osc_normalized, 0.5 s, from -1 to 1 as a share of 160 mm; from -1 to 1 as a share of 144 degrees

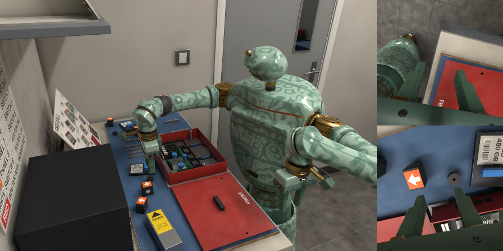R 596 -149 100, -1 0 -100, -37 -93 0, 42. L 423 303 128, 0 0 -100, 94 -33 0, 44. Base. Camera 1053 568 703, -59 -66 -46, -75 67 1

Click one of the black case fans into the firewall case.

[0.200, 0.144, -0.123, -0.001, 0.001, -0.001, 0.23, 0.000, 0.000, 0.000, 0.000, 0.000, 0.000, 0.21, 0.000, 0.000, 0.000]
